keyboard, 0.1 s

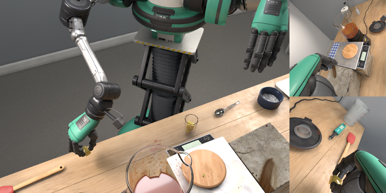R -188 745 473, 0 100 -1, -84 0 -54, 14, tips 15 33 124, 21 62 126, 4 62 125, -12 57 122, -28 59 109. L 274 428 564, 0 100 0, 35 0 94, 96, tips 15 12 123, 21 -106 124, 4 -106 125, -13 -107 122, -28 -104 102. Camera 822, 0 73 69, 100 0 0

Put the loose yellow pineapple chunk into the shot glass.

R> d15 r15 w5 q2 x14
